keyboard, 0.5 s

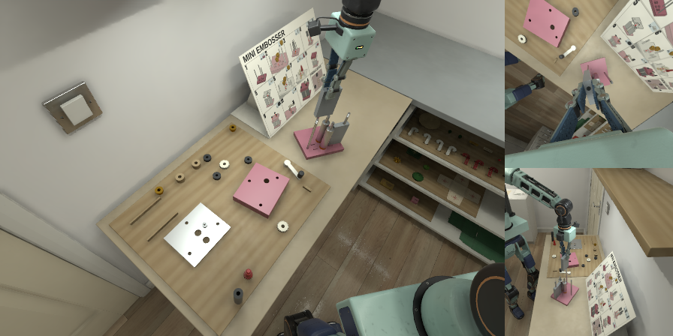R 228 468 575, 0 100 1, -29 -1 96, 15. Base. Camera 743, 4 83 56, 100 -4 0

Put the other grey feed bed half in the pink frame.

> d2 f7 x15
